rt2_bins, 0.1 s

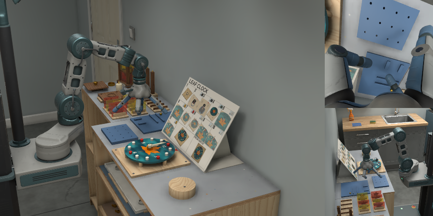R 503 133 78, -1 0 -100, 46 89 -1, 53, tips 0 -34 132, 124 0 138, 0 38 142, -123 0 138. Base. Camera -140 -1639 871, 37 85 -38, 92 -39 0

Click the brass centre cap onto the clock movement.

0 140 140 128 127 127 134 200 128 131 128 128 128 128 128 125 128 128 128 128 128 128 128
